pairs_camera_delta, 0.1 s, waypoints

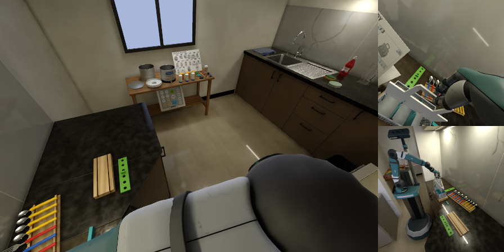R -325 410 294, 0 70 72, -96 19 -18, 0, tips 16 39 125, 24 51 125, 6 54 125. Base. Camera 820, 0 -72 -69

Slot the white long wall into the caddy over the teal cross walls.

position x=-1 y=+5 z=+7 rotation rx=+0.1 ry=+0.0 rz=-0.1 thumb thumb_x=+2 thumb_y=+20 thumb_z=-8 index index_x=-4 index_y=-13 index_z=-6 middle middle_x=-1 middle_y=-7 middle_z=-4 | base forward=-1 left=+0 turn_left=+0.0
